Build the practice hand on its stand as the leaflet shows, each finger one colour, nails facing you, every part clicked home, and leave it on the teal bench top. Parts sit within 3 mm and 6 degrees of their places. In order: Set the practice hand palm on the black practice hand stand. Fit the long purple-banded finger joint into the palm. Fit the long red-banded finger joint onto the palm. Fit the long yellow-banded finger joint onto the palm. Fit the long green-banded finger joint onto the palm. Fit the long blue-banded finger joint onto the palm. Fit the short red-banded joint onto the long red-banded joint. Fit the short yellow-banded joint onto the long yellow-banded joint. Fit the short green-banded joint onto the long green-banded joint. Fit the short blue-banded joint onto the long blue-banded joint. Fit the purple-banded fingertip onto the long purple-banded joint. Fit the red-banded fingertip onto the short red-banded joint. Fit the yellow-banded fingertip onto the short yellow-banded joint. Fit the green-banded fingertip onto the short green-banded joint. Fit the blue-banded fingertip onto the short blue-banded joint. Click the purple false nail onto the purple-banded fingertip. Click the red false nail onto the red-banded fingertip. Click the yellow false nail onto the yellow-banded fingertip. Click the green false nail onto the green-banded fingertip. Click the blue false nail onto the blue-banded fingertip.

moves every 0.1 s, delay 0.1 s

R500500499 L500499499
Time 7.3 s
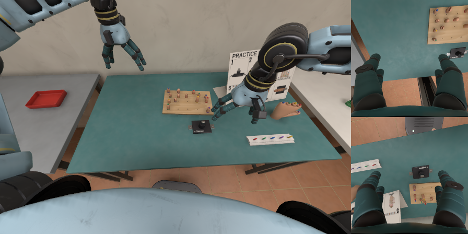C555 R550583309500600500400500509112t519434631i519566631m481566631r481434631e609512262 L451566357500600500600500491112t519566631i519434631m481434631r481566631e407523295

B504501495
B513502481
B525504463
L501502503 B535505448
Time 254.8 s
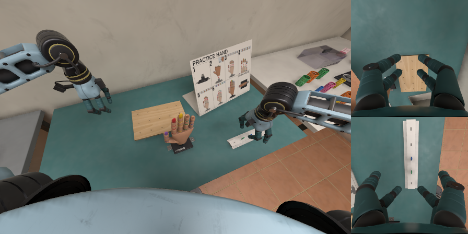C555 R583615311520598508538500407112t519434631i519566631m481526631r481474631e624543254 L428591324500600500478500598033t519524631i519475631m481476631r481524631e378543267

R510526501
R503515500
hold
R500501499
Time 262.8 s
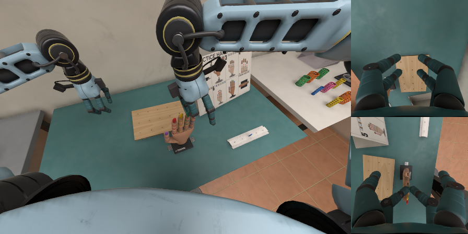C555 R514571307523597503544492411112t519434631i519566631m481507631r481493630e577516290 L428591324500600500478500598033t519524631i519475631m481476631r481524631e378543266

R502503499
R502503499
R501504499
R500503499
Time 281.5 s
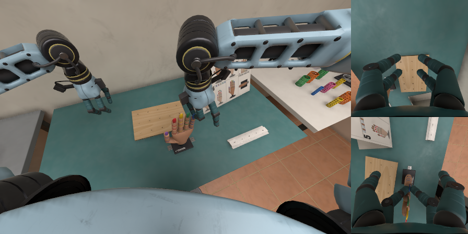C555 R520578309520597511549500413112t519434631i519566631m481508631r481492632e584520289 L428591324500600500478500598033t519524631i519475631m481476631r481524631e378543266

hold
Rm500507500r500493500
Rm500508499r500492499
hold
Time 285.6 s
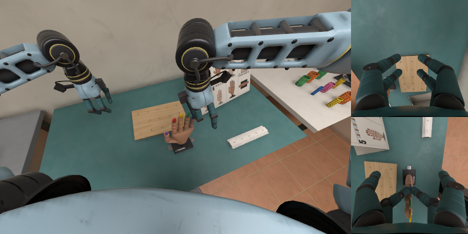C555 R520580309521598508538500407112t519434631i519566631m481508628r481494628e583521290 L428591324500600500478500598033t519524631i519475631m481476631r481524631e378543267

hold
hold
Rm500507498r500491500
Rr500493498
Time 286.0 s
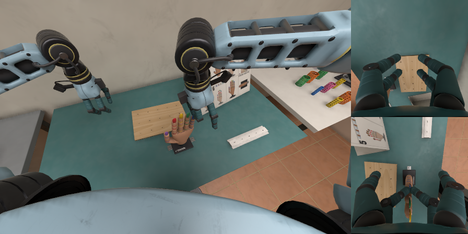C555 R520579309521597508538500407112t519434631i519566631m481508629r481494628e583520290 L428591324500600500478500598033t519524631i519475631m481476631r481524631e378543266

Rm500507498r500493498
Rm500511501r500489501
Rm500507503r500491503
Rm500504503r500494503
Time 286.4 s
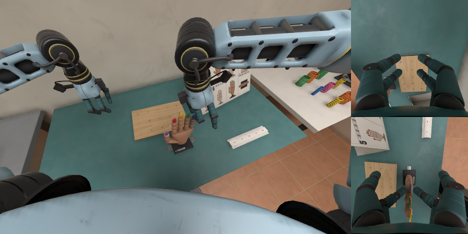C555 R520579309521597508538500407112t519434631i519566631m481518627r481484628e583520290 L428591324500600500478500598033t519524631i519475631m481476631r481524631e378543266

Rm500501503r500498503
hold
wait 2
R500488499
R498476498
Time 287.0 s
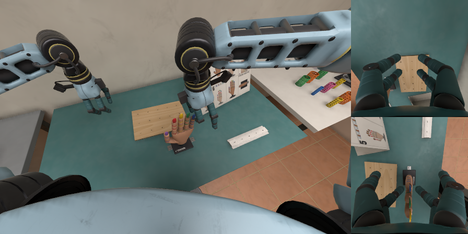C555 R520579309521597508538500407112t519434631i519566631m481520631r481480631e583520290 L428591324500600500478500598033t519524631i519475631m481476631r481524631e378543266

R488462493
R475457487e475478496
R459462481
R448474477
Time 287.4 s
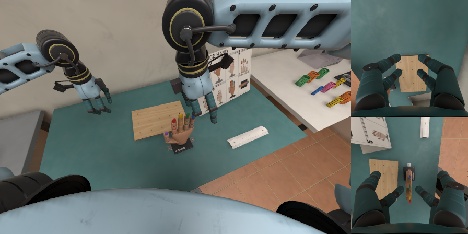C555 R514566307521597508538500407112t519434631i519566631m481520631r481480631e579515288 L428591324500600500478500598033t519524631i519475631m481476631r481524631e378543266

R444495475
R446513475
R455525478
R464527482
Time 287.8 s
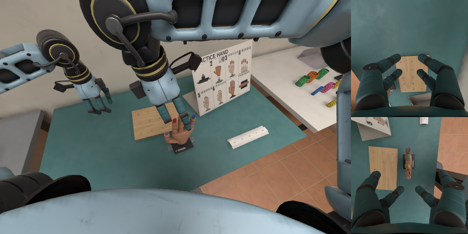C555 R495565298522597508538499407112t519434631i519566631m481520631r481480631e562511289 L428591324500600500478500598033t519524631i519475631m481476631r481524631e379543267

R474524487
R482518490
R490511494
hold
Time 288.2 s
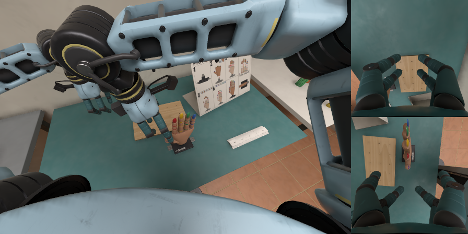C555 R486573294522597508538499407112t519434631i519566631m481520631r481480631e551513290 L428591324500600500478500598033t519524631i519475631m481476631r481524631e379543267

hold
hold
hold
R501490499
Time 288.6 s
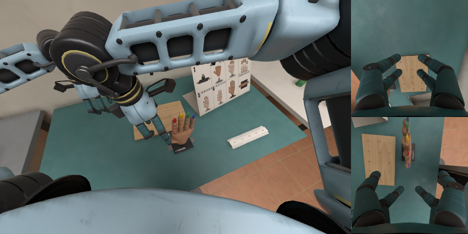C555 R485573294521597508538500407112t519434631i519566631m481520631r481480631e550514290 L428591324500600500478500598033t519524631i519475631m481476631r481524631e379543267

R503480498
R514473497
R527472496
R546477495
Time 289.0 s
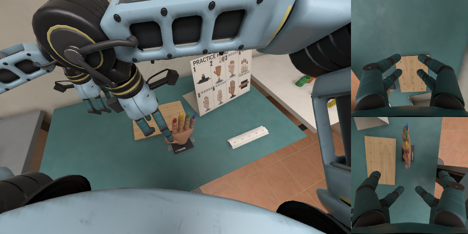C555 R488567293521597508538500407112t519434631i519566631m481520631r481480631e552512289 L428591324500600500478500598033t519524631i519475631m481476631r481524631e379543267

R560484493
R565491492
R563495492
R554497493
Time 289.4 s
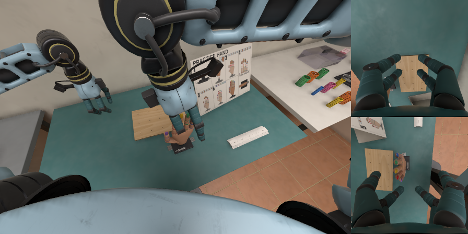C555 R507561292520598509538501408112t519434631i519566631m481520631r481480631e570510287 L428591324500600500478500598033t519524631i519475631m481476631r481524631e378543267

R545498494
R534499495
R525500496
R515501497
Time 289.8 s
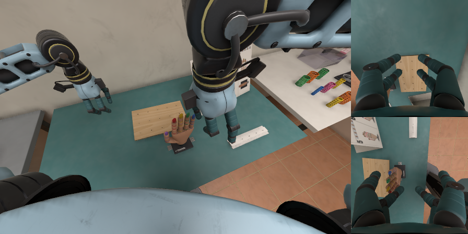C555 R522561290520598509538500407112t519434631i519566631m481520631r481480631e586512283 L428591324500600500478500598033t519524631i519475631m481476631r481524631e378543266

hold
hold
R501500499
hold
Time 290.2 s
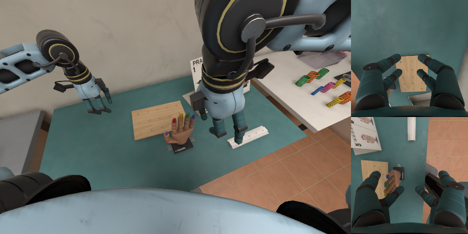C555 R525561290521597508538500407112t519434631i519566631m481520631r481480631e589513282 L428591324500600500478500598033t519524631i519475631m481476631r481524631e378543266

Rt500507501i500490501m500525502r500475502
Rt500499500i500500501m500545500r500455500
Rt500498500i500502500
hold
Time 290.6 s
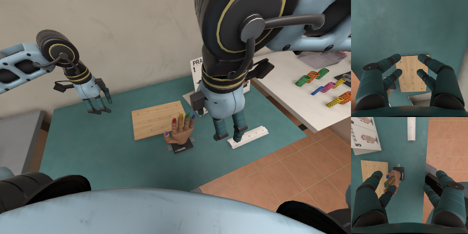C555 R525561290521597508538500407110t519436631i519563632m481548634r481452634e589513282 L428591324500600500478500598033t519524631i519475631m481476631r481524631e378543267

Rm500511498r500488498
Rr500495499
hold
Rm500501500
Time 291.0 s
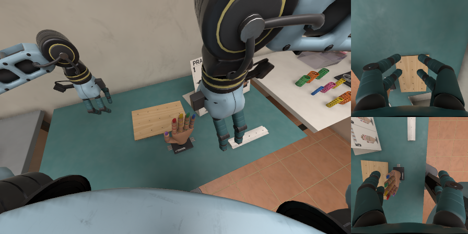C555 R525561290521597508538500407112t519434631i519566631m481565631r481434631e589513282 L428591324500600500478500598033t519524631i519475631m481476631r481524631e378543266

hold
hold
hold
hold
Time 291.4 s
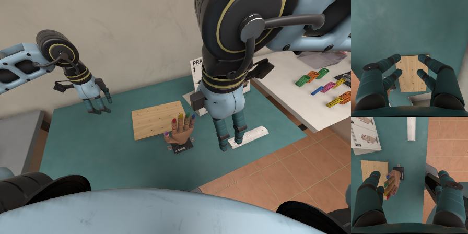C555 R525561290521597508538500407112t519434631i519566631m481566631r481434631e589513282 L428591324500600500478500598033t519524631i519475631m481476631r481524631e378543266

hold
hold
hold
hold
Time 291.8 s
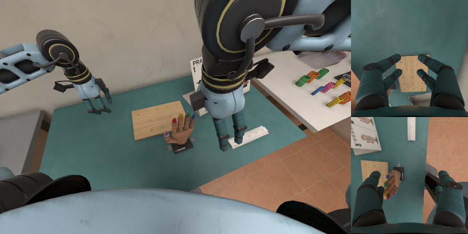C555 R525561290521597508538500407112t519434631i519566631m481566631r481434631e589513282 L428591324500600500478500598033t519524631i519475631m481476631r481524631e378543266

done
